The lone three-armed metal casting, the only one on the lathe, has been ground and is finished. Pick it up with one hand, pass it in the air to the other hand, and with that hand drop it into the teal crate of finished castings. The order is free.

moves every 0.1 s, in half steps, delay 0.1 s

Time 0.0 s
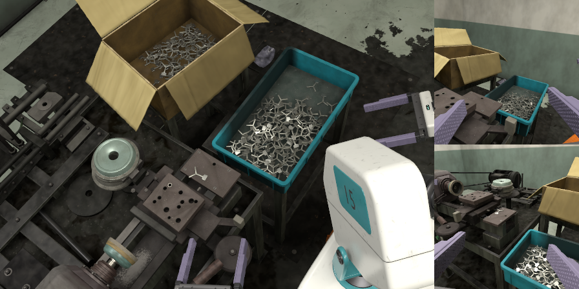C559 R570793433406533502508518598128e632808366 L466791353517519597596475488128e496825246

hold
R494500500 L500500506497500500500
R486500501501498499494 L501500511493500502492
R470502503503494497500 L503500524486500504500
R453504504503490497486 L502498540479500505485
R435506503506486497500 L504498552472496504500
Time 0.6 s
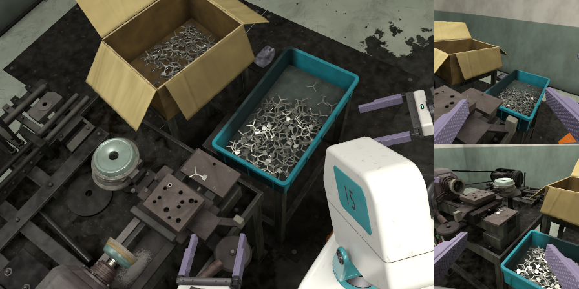C559 R565794433406535499505516599114e632808368 L467791357516527595597476490113e491825248

R422506505507484495493 L504498561469490504495
R415506507507484495500 L506498562469484504500
R414506506505484494493 L509500562470480503495e449472610
R412506504505484494500 L509498559473476500500e467470611
R414506506507482495493 L510496558477472498496e464458594
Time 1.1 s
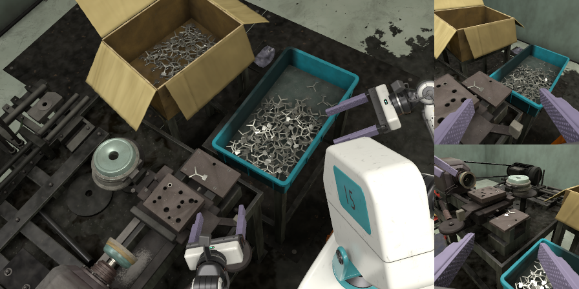C559 R543795434409539487491511599100e629808382 L468790373503553585597478509103e471819272

R415506507507482495500 L510498552482470500500e460450577
R414508506507484495493 L510500549483470501497e468450574
R413506507507484495500 L511502548484468499500e480450576
R414506509507484495493 L511502545486468498496e488448573
R415506507507484495500 L508506545487468499500e495448568
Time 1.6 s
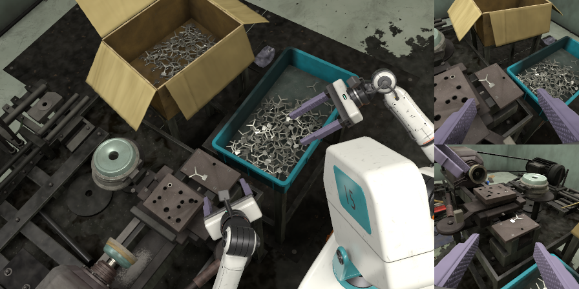C559 R519797436414545474474506596079e622802401 L471790387480567572590482541092e463806295

R414506506507484495493 L507512546489466501495e500450565
R414506509507484495500 L501522550492466503500e502450558
R416506510507484495495e426482558 L494530554492468506494e500448551
R423506508507486498500 L484544556495468509500e495444541
R431504505506488497500 L475560558498470511494e495446533
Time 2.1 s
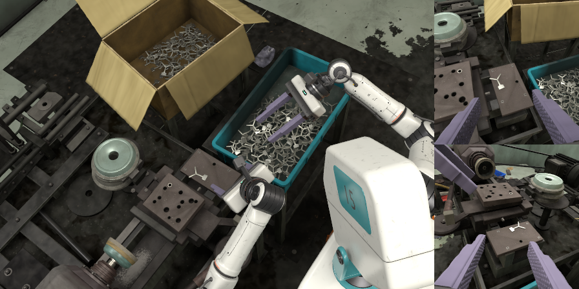C559 R496799437422551464459502591067e607794420 L471796401457572555572491569081e462791313

R448502504504490498500 L466572556502476515500e494454524
R466502502503494500500 L460580553505482515496e495462520
R483502501 L460580545505488515500e501470517
R494500500500500500497 L461572537505492515500e505476515
R499498501500500500497 L470556527506496511500e508484515
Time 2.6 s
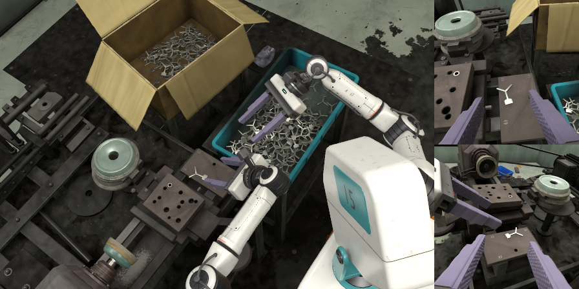C559 R486800438425553460453500588067e594793425 L460816415436562546557499582071e462779321

R500500500500500500497 L481540518505498507500e506494508
R500500500500500500497 L491522510e504498504
L497508503500500500500e501500501
hold
hold
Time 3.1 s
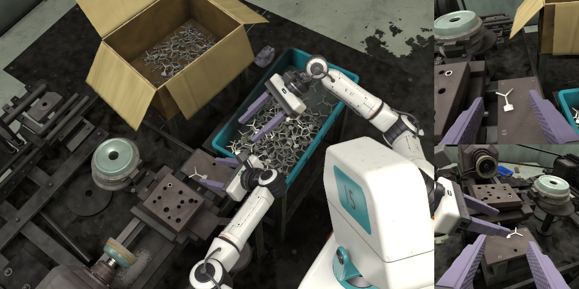C559 R486800438425553460453500588064e593793425 L456823418432557546556500583071e464776323

hold
hold
L496510502500500500494
L492520506500500500478e502492504
L485534511500498500500e505484510
L478544515500498500479e509482514
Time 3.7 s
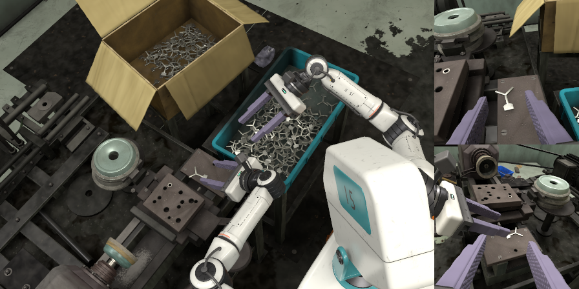C559 R486800438425553460453500588064e593793425 L455825419432557545555500583050e464776323

L475552515499498499500e513484515
L475548513e516488515
L482536511e513498509
L489524506e509504505
L496514504501500499500
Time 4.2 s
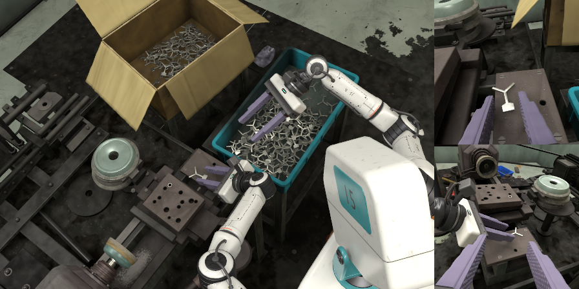C559 R486800438425553460453500588064e593793425 L448837422431558544554500584037e468773327

L499506501
hold
hold
R500500500 L499504501500500500462
hold
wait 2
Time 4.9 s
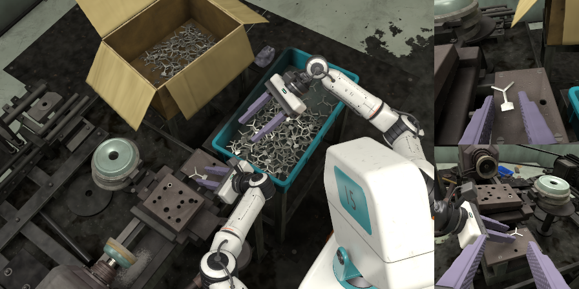C559 R486800438425553460453500588064e593793425 L448838423431557544554500584038e469774328

hold
hold
hold
hold
R499502501 L500492500
R497502500 L500476500
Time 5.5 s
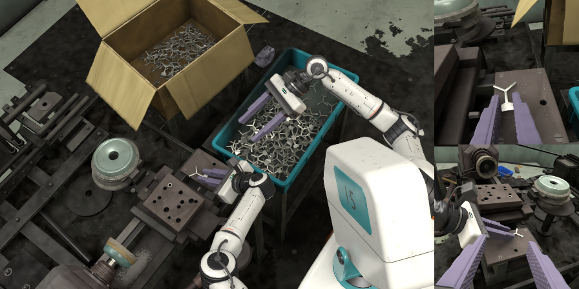C559 R486800438425553460453500588064e593793425 L448838423431557544554500584019e469774328

R496502499 L497444500499504499500
R494504497499500501497 L501424501501510499500
R493506496499500501497 L504432501504520496500
R490508496499502501500 L506454500507530495500
R488508495499502501500 L507474498507534495500
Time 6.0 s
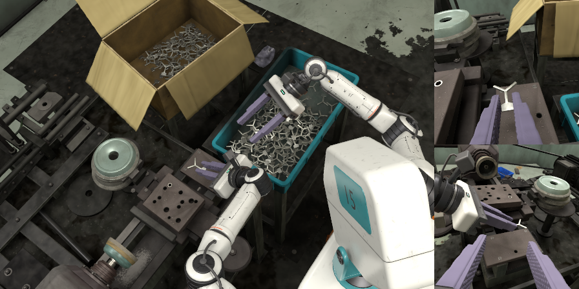C559 R485801438425552459453501588064e593794425 L449824423436558551561498579019e460766324

R487508494497500503496 L511484499508536494500
R484510494497500503500 L511490499507536493500
R480512493497502503496 L510490498507536493500
R480514493497502503500 L510490498508536494500
R480514493496500502497 L510490498508536494500e465484449
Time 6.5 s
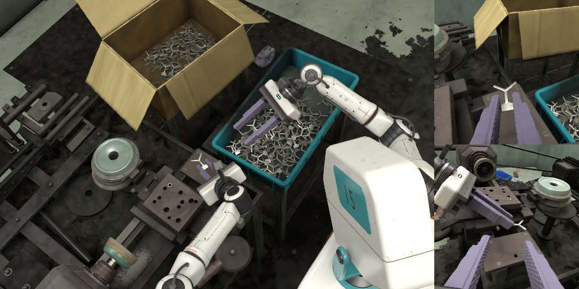C559 R481803436423549459454501589053e591796424 L451820423460557572583489555019e445762309

R480514493496500502500 L511490497507536495500
R481512494497502503500 L511490497507536495500
R484512494497502503500 L512490495507536493500
R486510495497502503496 L512492495507538493500
R488510495 L514492494507538493500e487474475
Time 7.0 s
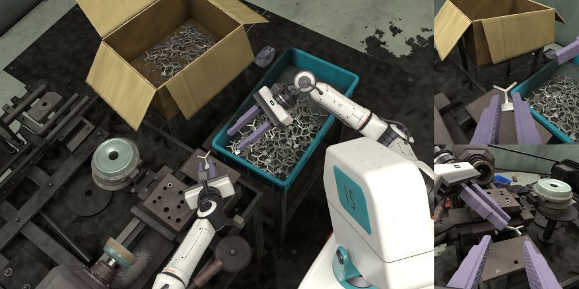C559 R476807434422546458454503589050e587799422 L454817422490552585596482523019e438758297

R488508495499500501500 L514488494508536494500
R490504496499500501500 L511488494507532495500
R494504497499500501500 L510490495505530494500
L507492495504522496500
R499502499 L504494496501514499500
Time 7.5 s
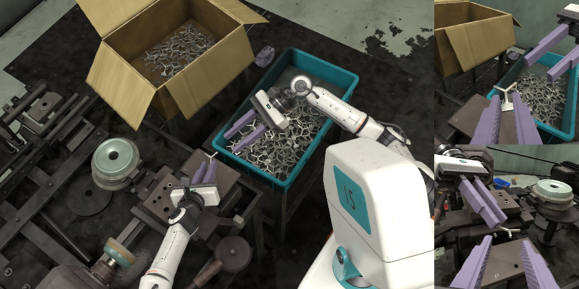C559 R473809433421544458455504589046e586801421 L457814420521546586597476490019e437746297

hold
L503500500
hold
hold
R494502497499500501494
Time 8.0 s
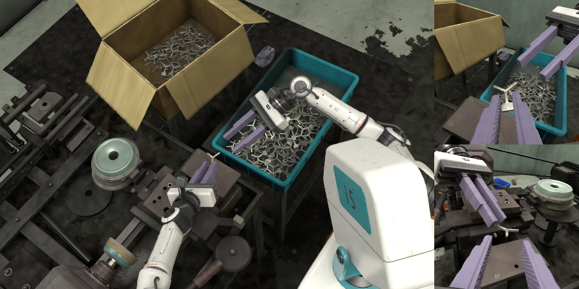C559 R473809433421544458455504589046e586801421 L458813420526546585596475484019e439743299

R488506495499500501480
R478514488
R471518484500500500478
R471518484
R475516489
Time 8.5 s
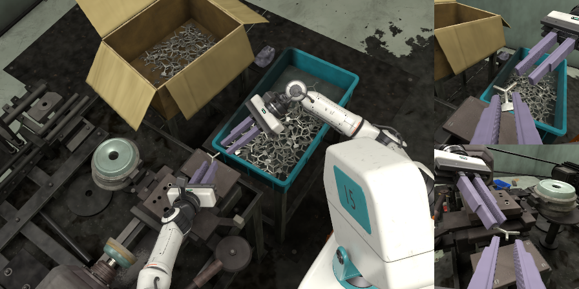C559 R468812430421543457454504589023e583802420 L458813419526546585596475484019e439743299

R481512491
R487508494
hold
R499500499
R500500500500500500477
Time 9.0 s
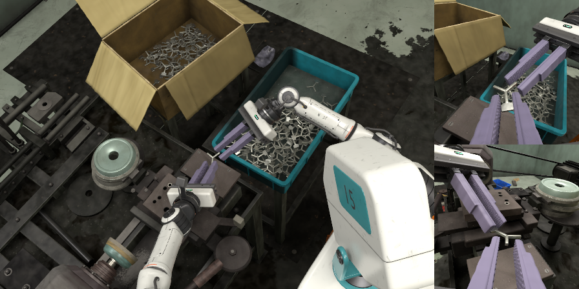C559 R464815428421543457454504589023e579804419 L458813419526545585596475484019e439743299

hold
R499500499
R499500499
hold
hold
L500502500500500500510
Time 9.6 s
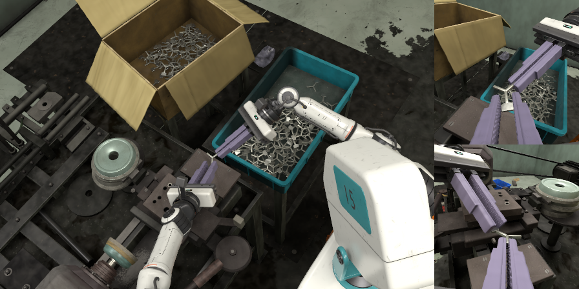C559 R464815428421543457454504589004e579804419 L458813419526546585596475484019e439743298

R501502501 L499502499500502500512
R510506507500502500500 L497496494
R522512514500506500500 L494486486499500501515
R534520528501514499500 L489472471497496503500
R543528542501524496500 L484466456496494507507
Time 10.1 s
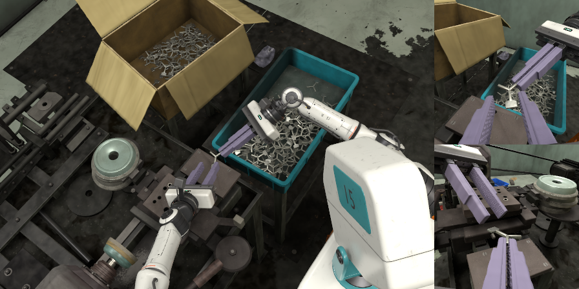C559 R467817430419544460457504590004e582804418 L457811417526546585596476484037e438741297

R548534549501532493500e563508481 L483470447495490512500
R551536551500536492500e563508478 L486482441494486516507
R549538553500536492500 L487488440492486517500
R549542553502536491500 L487488440492486517506
R551550551502538491500 L487486443492486517500e492494447
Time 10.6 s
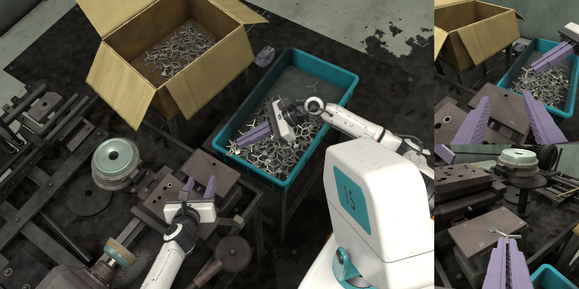C559 R480826444414550486488506599004e599805414 L453805402510553584599488496057e434736281

R552556550500538492500 L487490445494488516500e496488456
R552566550500536492500 L490492461495490512500e499490472
R553576548502536491500 L495496476496494507500
R553584545502538491500 L498498490
R555588544500538492500e507534447 L500500497499498501503
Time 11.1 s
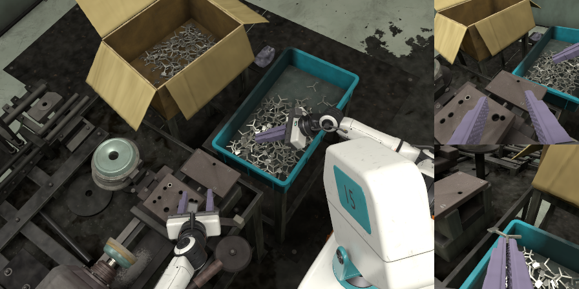C559 R494844458419556517523504597004e611807406 L450803391496557582600500506057e432735270

R554594541500536492500
R550598537502534491500 L500500500
R547592534502532491500
R542582528501528493500
R531560520500522494500
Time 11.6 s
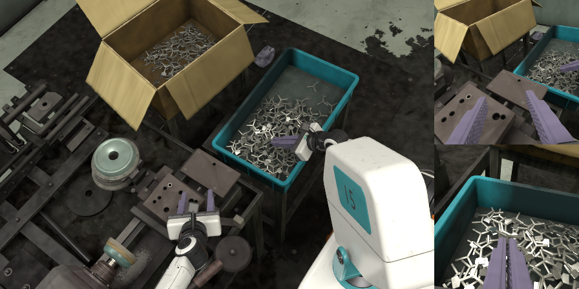C559 R508869468432561541552501585004e609816392 L450803391495558582600500506060e432734270

R518538513500514497540
R507518507501506499540
R501506501501502499540
R500500500499500499540
R500500500499500499536
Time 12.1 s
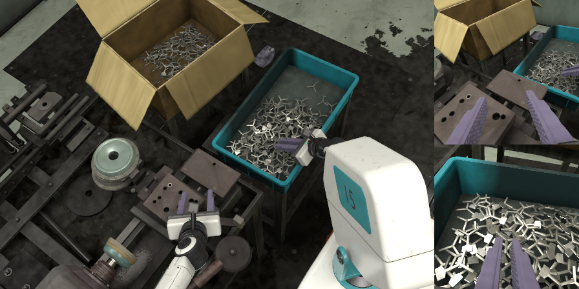C559 R511876470438562547560499580025e605820386 L450803391495558582600500506060e432734270

R500500500500500500500
hold
hold
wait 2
R503490497
R507478495500500500505
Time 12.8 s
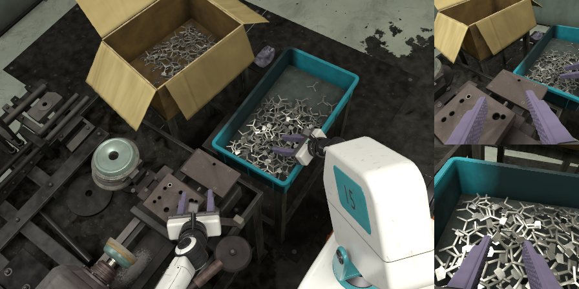C559 R511876470438563547560499580050e605820386 L450803391495558582600500506060e432734270

R511456494
R515436489500500500510
R520422483
R526414480500500500515
R530412476
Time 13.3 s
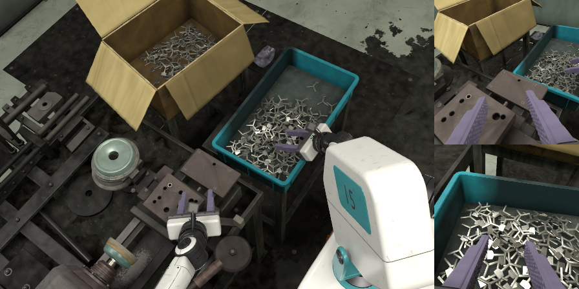C559 R515863468438563547560500580060e611818384 L450803391495558582600500506060e432734270

R533414473500500500504
R533424476
R529436477
R520456483
R512474489
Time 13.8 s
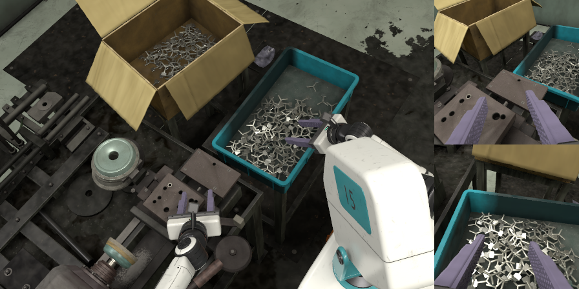C559 R524841461438563547560499580069e622813382 L450803391495558582600500506060e432734270

R506488497
hold
hold
hold
hold
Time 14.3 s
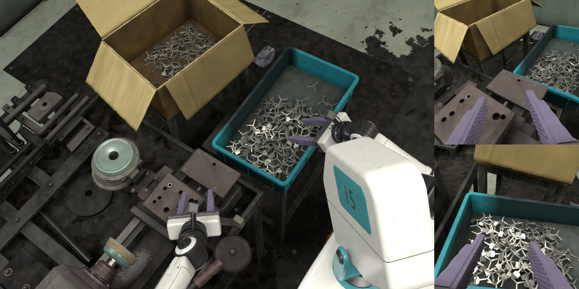C559 R526837460438563547560499580069e624812381 L450803391495558582600500506060e432734270

hold
hold
hold
hold
hold
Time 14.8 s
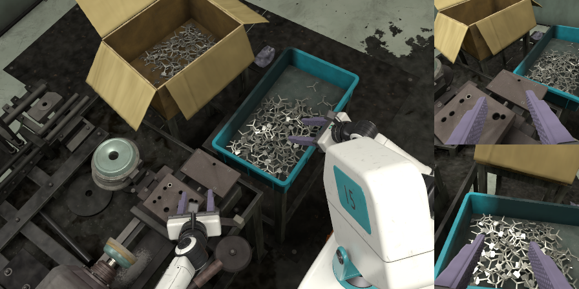C559 R525837460438563547560499580069e624812381 L450803391495558582600500506060e432734270

done
